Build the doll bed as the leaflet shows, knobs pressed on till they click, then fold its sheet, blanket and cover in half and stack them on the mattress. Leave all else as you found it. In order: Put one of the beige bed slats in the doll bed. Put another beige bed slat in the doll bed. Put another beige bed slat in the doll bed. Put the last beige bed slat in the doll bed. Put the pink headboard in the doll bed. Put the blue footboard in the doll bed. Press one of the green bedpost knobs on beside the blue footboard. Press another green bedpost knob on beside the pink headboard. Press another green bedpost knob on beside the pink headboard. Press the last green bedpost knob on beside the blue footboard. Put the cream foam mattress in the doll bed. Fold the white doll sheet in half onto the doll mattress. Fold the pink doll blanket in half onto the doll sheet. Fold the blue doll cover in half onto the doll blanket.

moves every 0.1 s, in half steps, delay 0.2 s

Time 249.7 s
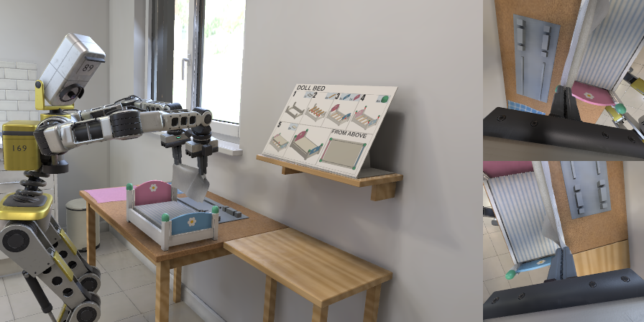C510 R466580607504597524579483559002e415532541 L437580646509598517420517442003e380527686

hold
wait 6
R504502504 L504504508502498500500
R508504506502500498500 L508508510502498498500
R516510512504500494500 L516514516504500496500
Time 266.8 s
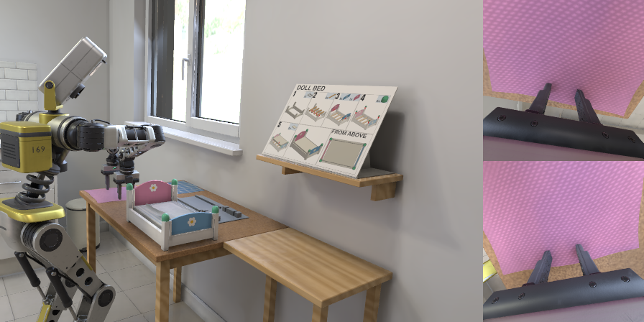C510 R365638711494599509582500557045e410554655 L337638752499600502418500443046e273559732

R500504500500500500509
hold
hold
hold
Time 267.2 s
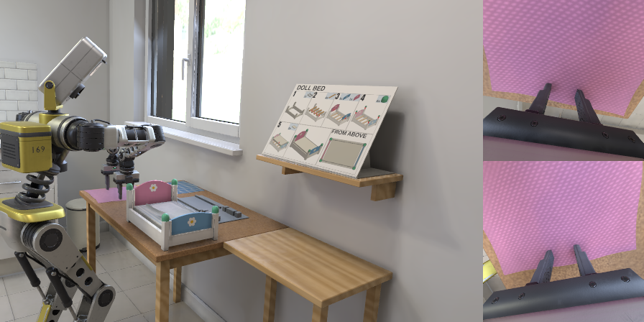C510 R365638711494599509582500557046e410554655 L337638752499600502418500443046e273559732

hold
hold
R500504500500500500494 L500504500500500500493
hold
hold
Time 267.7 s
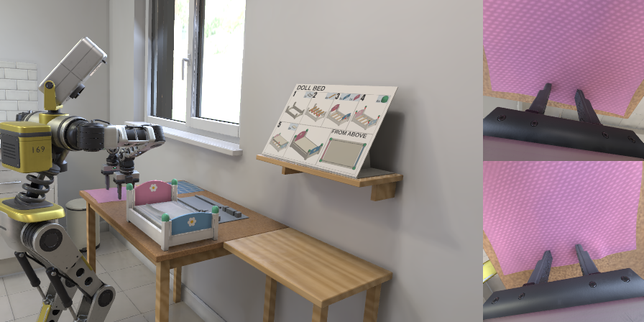C510 R365638711494599509582500557046e410554655 L337638752499600502418500443045e273559732

hold
R500504500498500500496 L500504500500500500497
hold
hold
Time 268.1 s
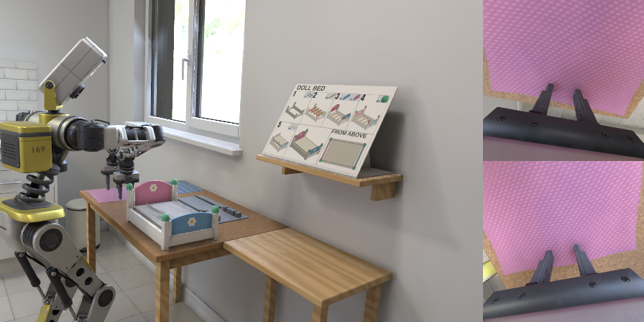C510 R365638711494599509582500557037e410554655 L337638752499600502418500443037e273559732

hold
R500504500500500500495 L498504500498500500494
hold
hold
hold
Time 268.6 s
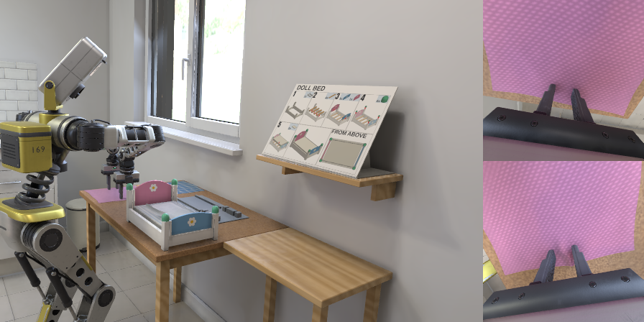C510 R365638711494599509582500557032e410554656 L337638751499600501418500443031e273559732

R498504498500500500496 L498504500500500500497
hold
hold
hold
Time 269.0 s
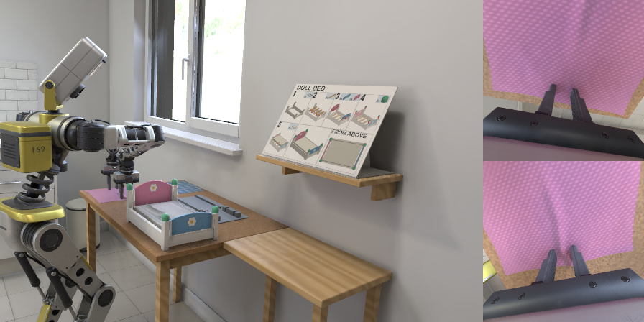C510 R365638711494599509582500557028e410554656 L337638751499600501418500443029e273559732

R500504500500500500495 L500504500500500502494
hold
hold
hold
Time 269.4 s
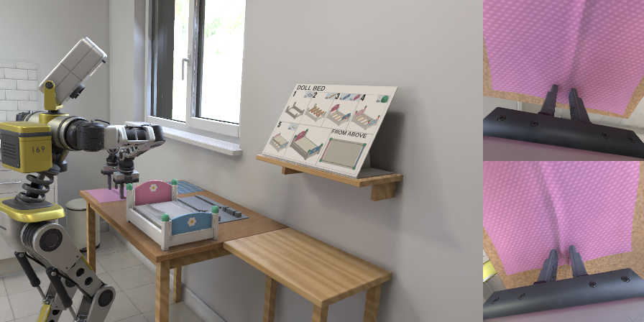C510 R365638711494599509582500557024e410554656 L337638752499600501418500443023e273559732

R500504500500500500496 L498504500500500500497
hold
hold
hold
R500504500500500500495 L498504500500500500495
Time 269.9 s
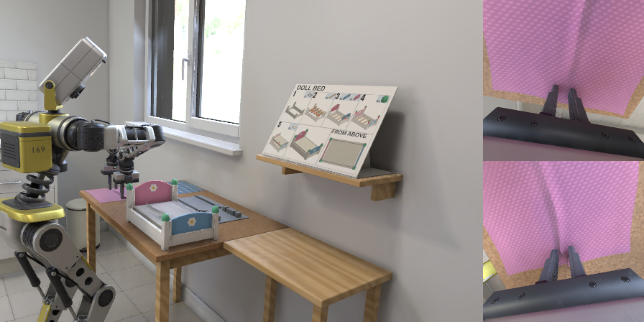C510 R365638711494599509582500557020e410554656 L337638752499600502418500443020e273559732

hold
hold
hold
R502504500500500500496 L500504500500500500496
hold
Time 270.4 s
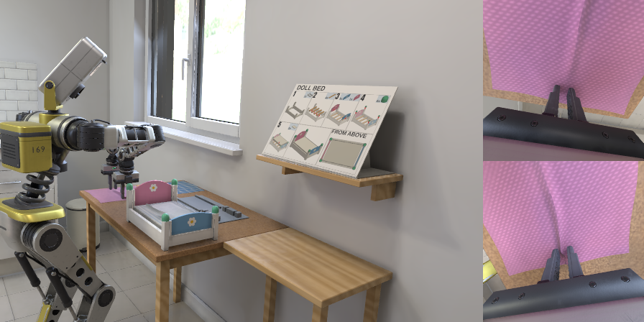C510 R365638711494599509582500557015e410554656 L337638751499600502418500443016e273559732

hold
hold
R500504498498500500497 L500504500498500500497
R500504498498500500497 L500504500498500500504
hold
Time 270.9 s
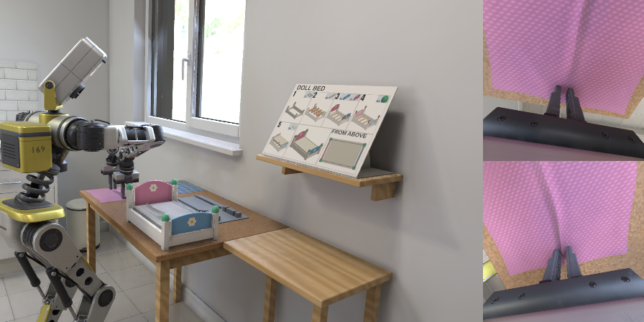C510 R365638711494599509582500557012e410554655 L337638751499600502418500443012e273559732

hold
R500504498500500500497 L498504500500500502507
hold
R500506498500500500505
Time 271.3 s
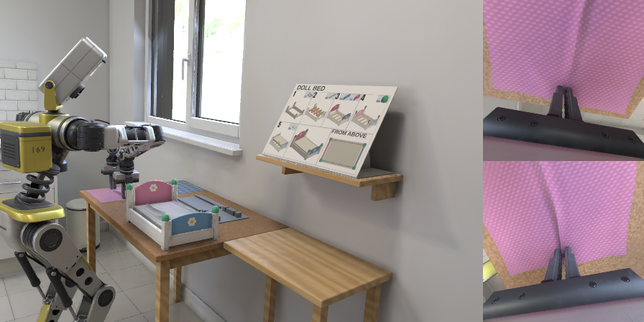C510 R365638711494599509582500557008e410554656 L337638752499600501418500443006e273559732

L498502500500498500500
R500504498498500500495 L498502500500498500495
L500502500500500500500
hold
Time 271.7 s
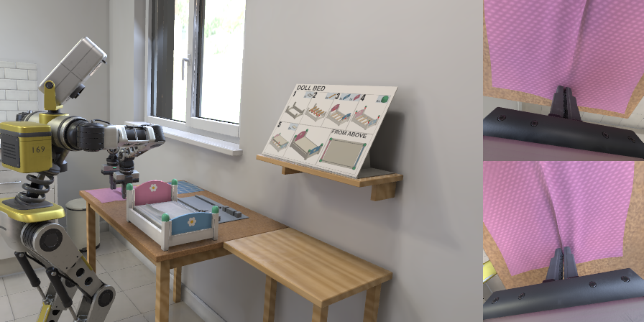C510 R365638711494599509582500557005e410554655 L337638752499600501418500443003e273559732

hold
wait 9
L500494498498500498500
L500486496496500498520
L500484498494500496500
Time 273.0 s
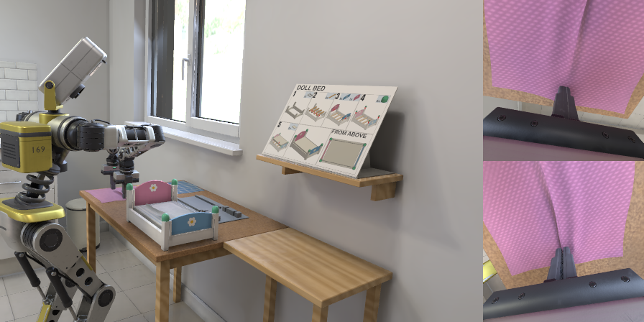C510 R365638711494599509582500557002e410554656 L337638751499600501418500443000e273559732

L500486498494500496540
L500488500492500496525
L500492502492500494522
L500498502492500494500
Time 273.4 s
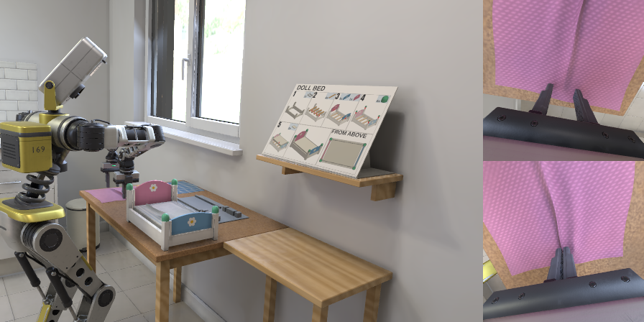C510 R365638711494599509582500557002e410554656 L337635751502600497418500443045e271558732

L500502500492500496500
L500506500494500496500
L500508500496500496500
L500510500
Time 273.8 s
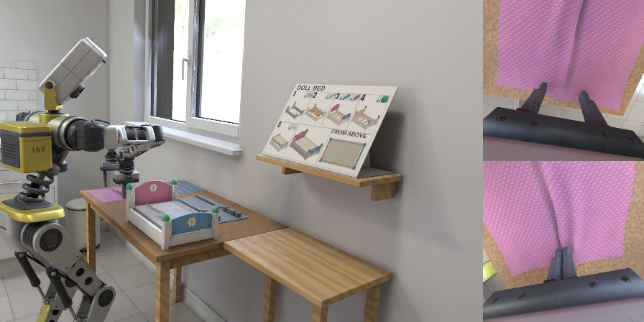C510 R365638711494599509582500557002e410554656 L337635751506599491418500443062e270558731

L502510500
L500512500
L500510500
L500508500
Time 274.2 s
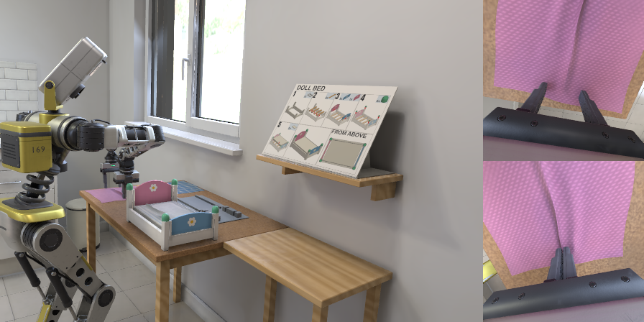C510 R365638711494599509582500557002e410554656 L337637751507599490418500443062e269559731

L500506500
L500506500
hold
hold
L500504500500500500492
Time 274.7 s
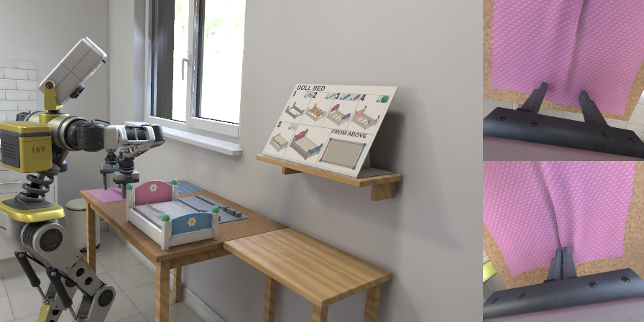C510 R365638711494599509582500557002e410554656 L337638751507599490418500443062e270560731

hold
hold
hold
L500504500500500500496
hold
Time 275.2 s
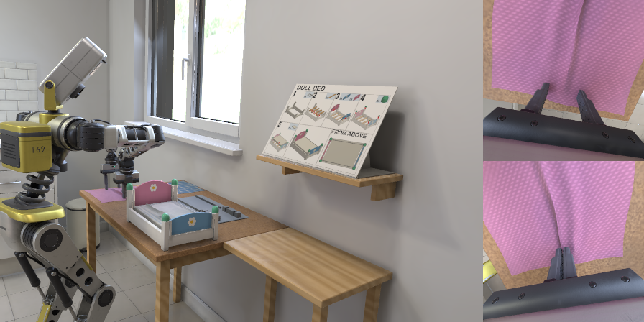C510 R365638711494599509582500557002e410554656 L337638751507599490418500443054e270560731

hold
hold
L500504500500500500493
hold
hold
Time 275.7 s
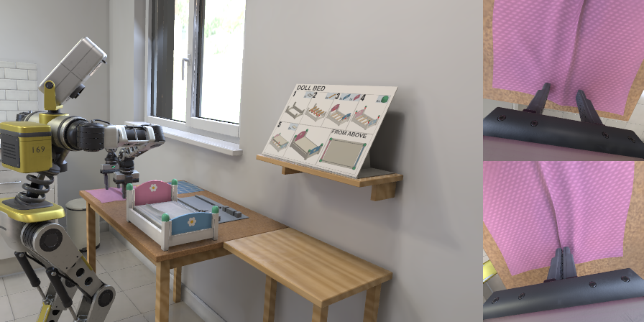C510 R365638711494599509582500557002e410554656 L337638751507599490418500443051e270560731

hold
L500504500498500500496
hold
hold
hold
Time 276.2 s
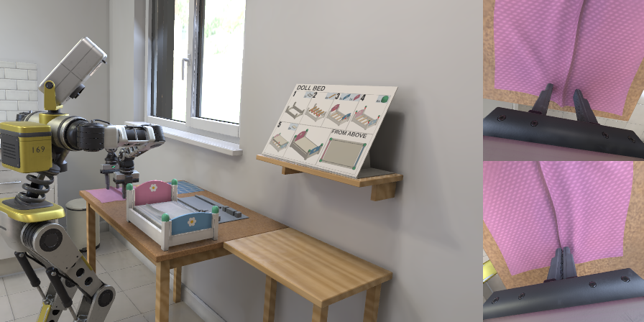C510 R365638711494599509582500557002e410554656 L337638751507599490418500443041e270560731

L500504500500500500493
hold
hold
hold
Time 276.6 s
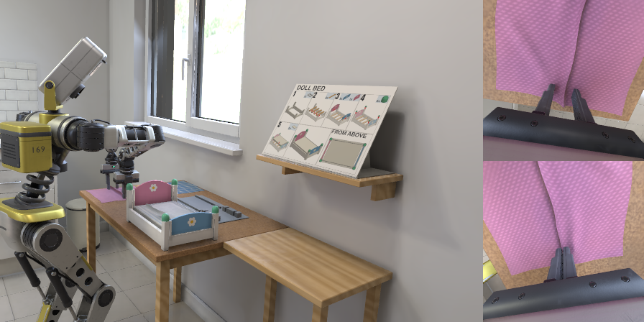C510 R365638711494599509582500557002e410554656 L337638751507599490418500443034e270560731

L498504498500500500496
hold
L500504500
hold
L500504500500500502494
hold
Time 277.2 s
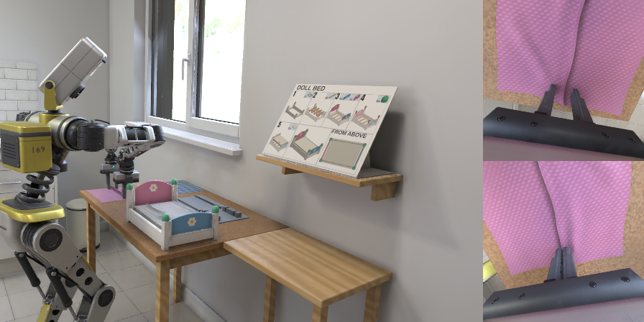C510 R365638711494599509582500557002e410554656 L337638751507599490418500443030e270560731

L500504500500500500500
hold
L498504498500500500495
hold
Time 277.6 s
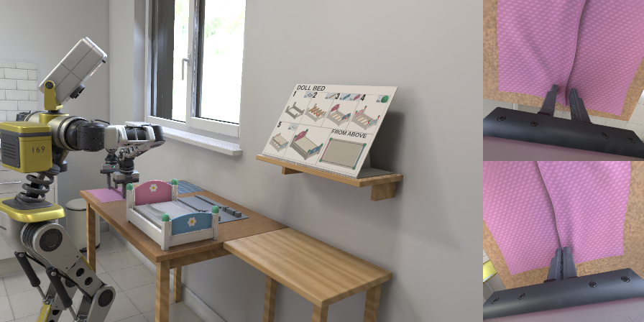C510 R365638711494599509582500557002e410554656 L337638751507599490418500443024e270560731

hold
hold
L500504500498500500494
hold
hold
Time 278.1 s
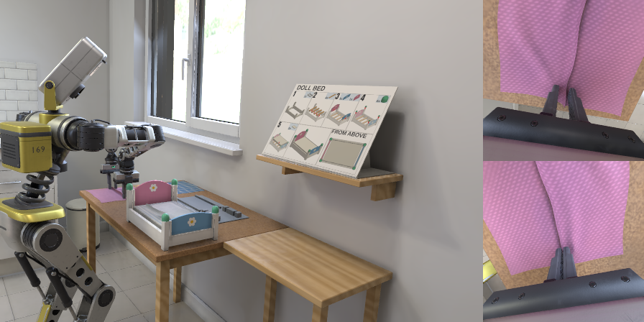C510 R365638711494599509582500557002e410554656 L337638751507599491418500443019e270560731

hold
L498504500500500500496
hold
L500504500
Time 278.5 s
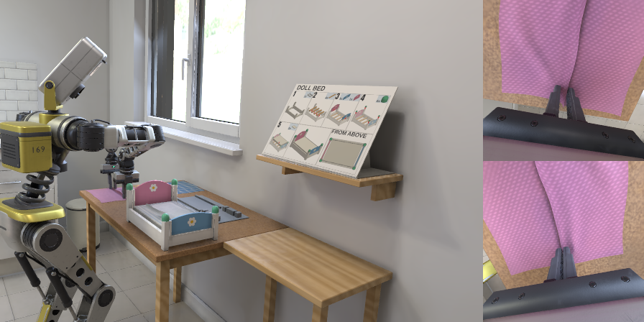C510 R365638711494599509582500557002e410554656 L337638751507599490418500443010e270560731

hold
L500504500500500500497
hold
L500504500500500500504
hold
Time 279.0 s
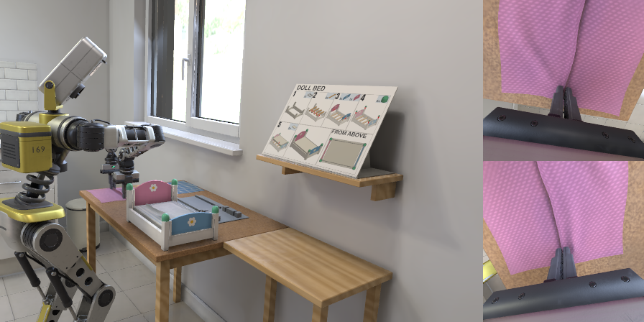C510 R365638711494599509582500557002e410554656 L337638751507599490418500443004e270560731

L502504500500500500495
hold
hold
hold
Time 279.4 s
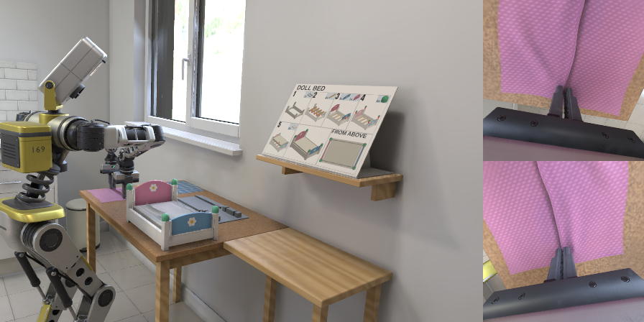C510 R365638711494599509582500557002e410554656 L337638751507599490418500443004e270560731

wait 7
R500500498 L500500500
R500496498 L500494500
R500486500 L502484500
R500476500 L500476500
R500472500 L500474500e498482502
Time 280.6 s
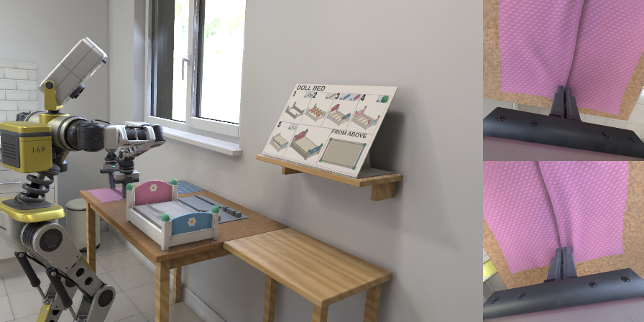C510 R365637711494599508582500557002e410553655 L337637751507599490418500443002e269560731

R500472500 L500474500
R500472500 L500470500
R500468500 L500466500
R500458500 L500458500
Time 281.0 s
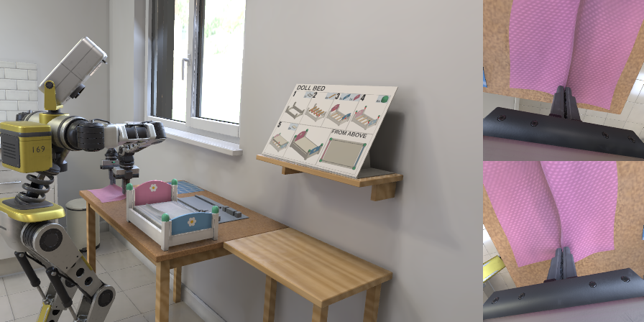C510 R365632711494599508582500557002e411550655 L337632751507599490418500443002e269557732

R500454500502500498500 L500454500502500500500
R500450500 L500450500504500500500
R500448500500500498500 L500448500504500500500
R502448500500500498500 L500448502504500500500
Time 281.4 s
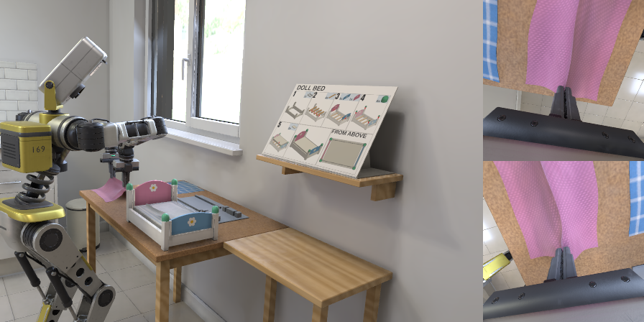C510 R365622711495599510582499557002e412545654 L337622751507599491418501443002e267553732

R500448500 L500448500
R500448500500500498500e498462494 L500448500502500500500
R500448500 L500448500504500500500
R500448498502498498500 L500448500504500500500
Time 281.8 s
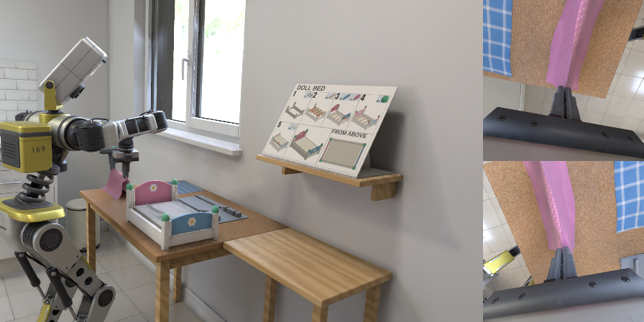C510 R365611711496599510582498557002e413539653 L337611751507600494418503443002e265549731

R502448498 L502448498504500500500
R506446496502500498500 L504446494504498500500
R510446492500498498500 L506444488504496500500
R516446486500496498500 L510444480504496500500e504472498
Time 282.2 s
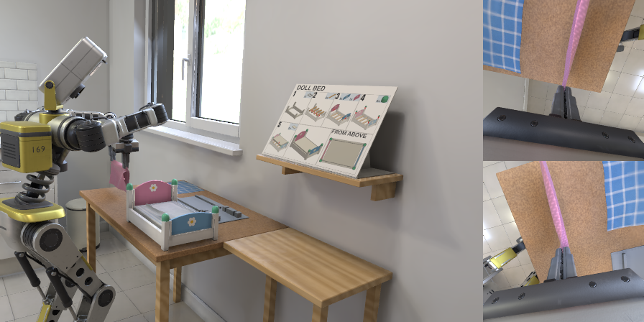C510 R365599711497599511582496557002e413531651 L337599750507600497418504443002e264545731

R522446481502494496500 L515446474504494500500e508470498
R529448475502492496500 L519450466504492500500e510474498
R533452471502490496500 L523452461504492498500e514474498
R537454469502490498500 L525454457504490498500e516474498
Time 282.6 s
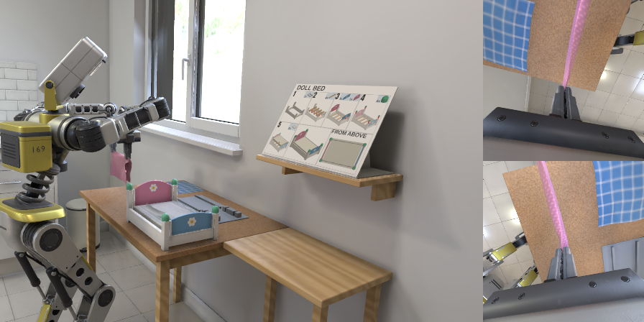C510 R369588707499599512580493560002e415525647 L340587746508600501421506440002e265539731

R537454467502490498500 L525454455502490500500
R539456465502490498500 L527456455502490500500
R541456465502490496500 L527456455504488498500
R539456467502490496500 L525456457504488498500
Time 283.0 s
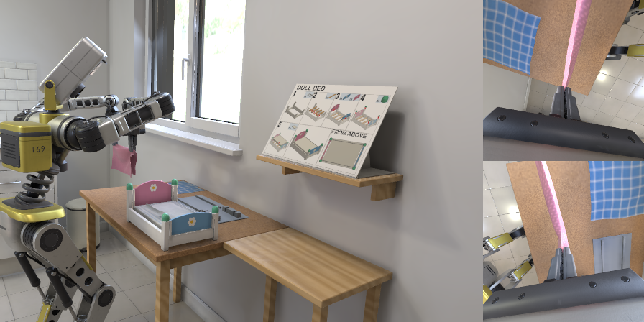C510 R377577700499599514575491566002e422520638 L345577736508600504425508434002e269534730

R535458469502490498500 L523458457504490498500
R533462473500490498500 L523462461504492498500
R531468475500492498500 L519468464502492500500
R525472477502494498500 L517472470502492500500
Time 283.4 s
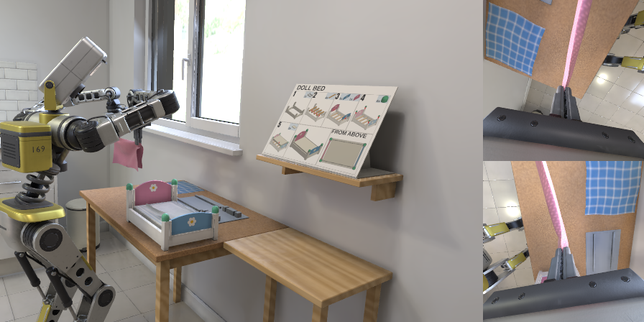C510 R386567693500599516569488572002e428517626 L351567726509599508431512428002e276527729

R520476480502494498500 L515476476502494500500
R518480486500494498500 L510480480502496498500
R514486490500496498500 L508486484500496498500
R508490492500498498500 L506490490
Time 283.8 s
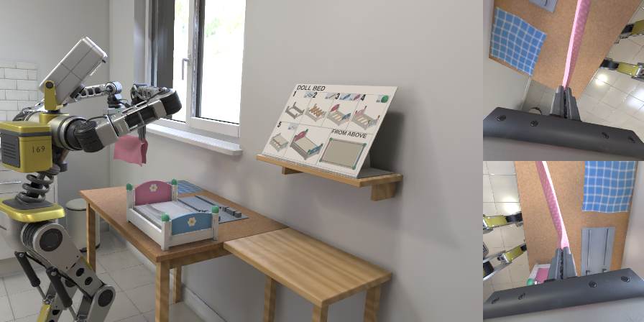C510 R390562689500599517566487574002e431517621 L354562721509599510434513426002e280523728

R504494494 L504494494500498500500
L502496498
hold
R500500500
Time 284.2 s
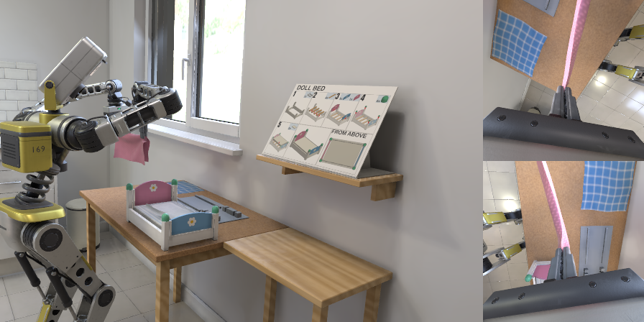C510 R392560687501599517565486575002e431516618 L355560719509599510436514425002e281522728

hold
hold
hold
hold
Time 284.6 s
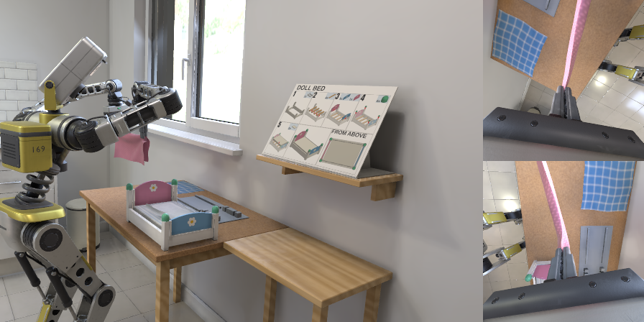C510 R392560687501599517565486575002e431516618 L355560719509599510436514424002e281522728

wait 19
B500500497
B500500488
B500500474
R502500498 L502500498 B500500461
B500500450
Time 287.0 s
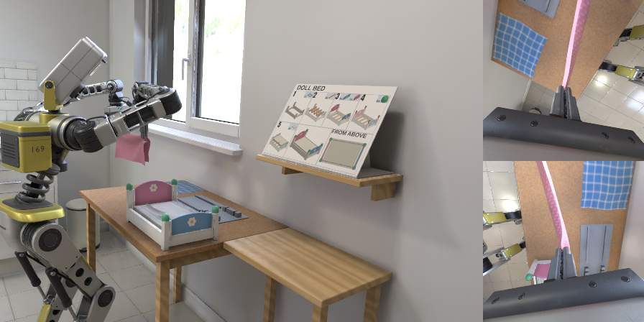C510 R394560685502599517566486574002e431516617 L358560718510599510434514426002e283522728

R502500498 L502500500502500500500 B500500440
B500500432
B500500428
L500500498 B500500425
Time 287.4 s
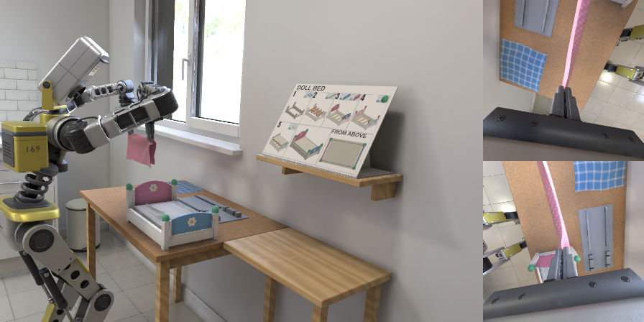C510 R404560672504599517577486562002e430516600 L374560710511599509423514438002e300522732

B500500425
L500500500500502500500 B500500428
L500500500 B500500433
B500500440
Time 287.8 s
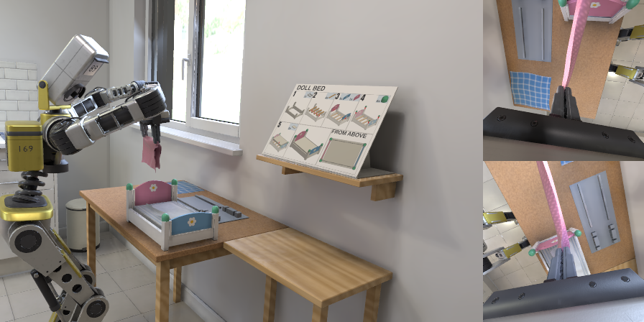C510 R415560651508598515589486543002e424516575 L394560694513599506411514456002e326522732

B500500450
B500500461
R500500502 L498500502 B500500474
B500500487
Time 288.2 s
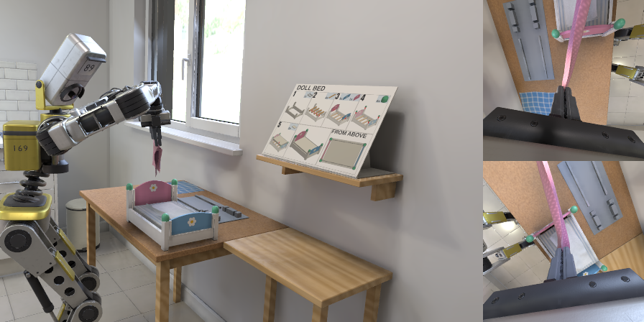C510 R419560634510598514595486528002e415516556 L406560680513599504405514473002e348522729

R500500504 L498500504
R500500502
hold
hold
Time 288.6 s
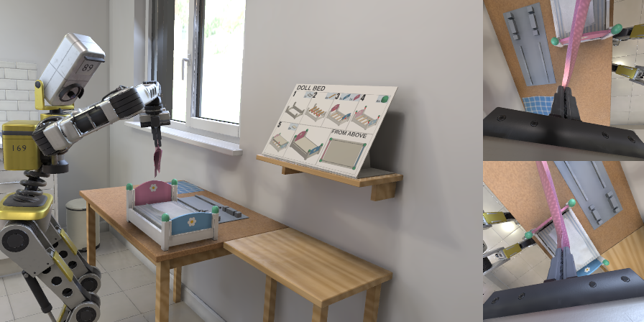C510 R420560631511599513596486524002e412516552 L408560678514599503404514476002e353522727

hold
hold
hold
R500500500
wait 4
R502500496 L500500496
R504500490500498500500 L500500490500498500500
R506500482500496500500 L501500478500496500500
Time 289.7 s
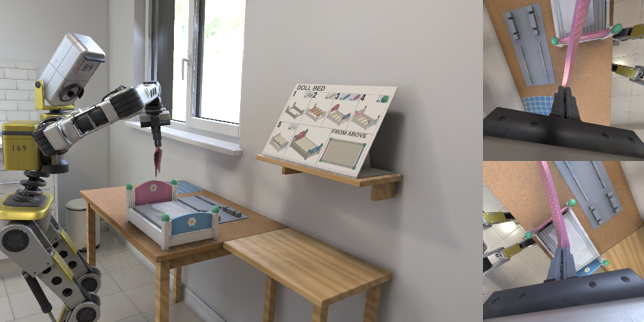C510 R420560631511599513596486524002e412516552 L408560678514599503404514476002e353522728

R509500474500494502500 L501500468502494502500
R513502462500492502500 L501502456502490502500
R517502452502488502500 L501502446502488502500
R521502444502486502500 L499502436502488502500
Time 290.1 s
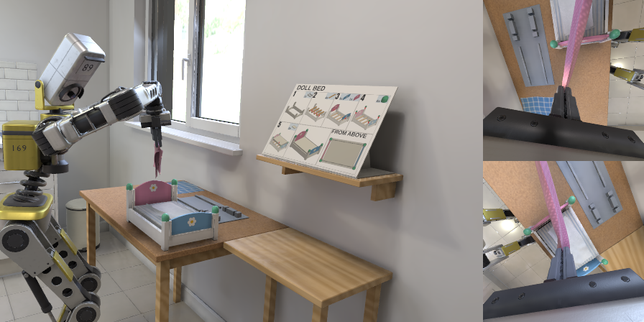C510 R421560627510599514595487527002e412518548 L408560673513599504405514474002e355521725

R521502438500486502500 L500502428502486502500
R523502437500486502500 L500502426500484502500
R524500435500484502500 L500502424500484502500
R524500435502484502500 L502502424502484502500
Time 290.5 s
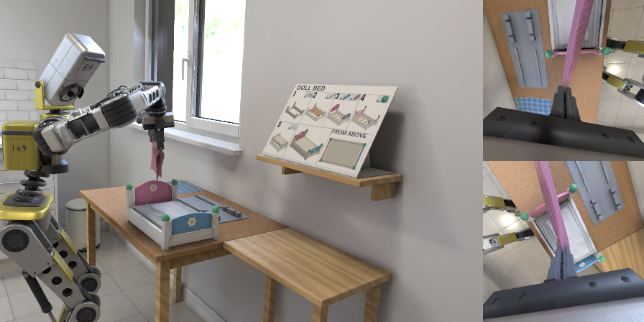C510 R425561615507598516592488536002e410522537 L408560660511599507407513464002e363518715

R524502435502484502500e477518453 L502502422502484502500
R526502435500484502500e477516457 L500502422502484502500
R524502435500484502500e477516461 L500504424502484502500
R521508436500486502500 L500508428500486502500
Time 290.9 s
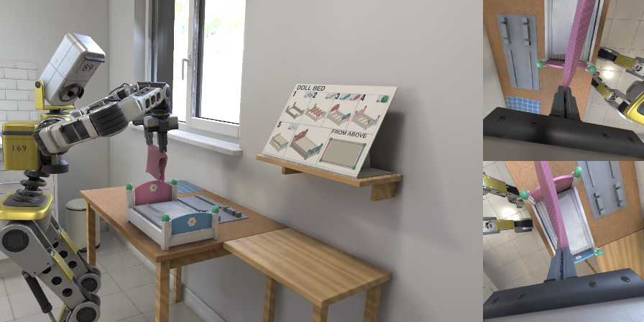C510 R431561601504598518588488547002e406527526 L408561643508599509412512453002e370515701

R519514442500486502500 L500514434500486502500
R513526454498490504500 L497526448500490504500
R507538468498494504500 L495538462498492504500
R500544480498496504500 L495544478496496504500e510514486
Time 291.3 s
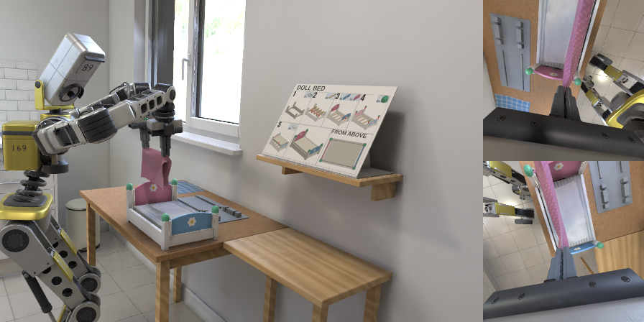C510 R435563588500598518582490556002e401532518 L408563627505599511418511444002e375514687

R498542490498498504500 L494544488496498504500
R496542494496498504500 L494542494498500504500
R496542496 L494542496498500504500
R494540496498500502500 L494540496498500504500
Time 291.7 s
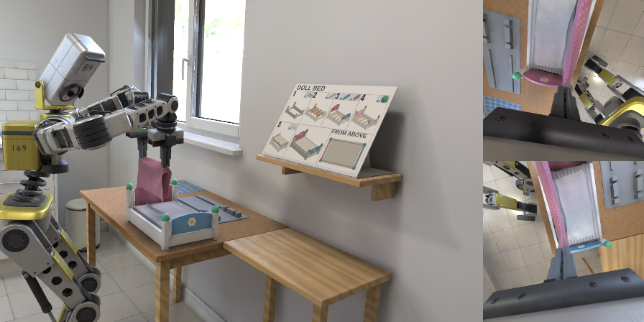C510 R436571583496598517580493559002e399536515 L407571621502600510420507441002e378517683

R494540496498500504500 L496540498498500504500
R496540496498500504500 L496540498496500504500
R496542496496500504500 L494540496
R496540498496500504500 L496540498498500504500
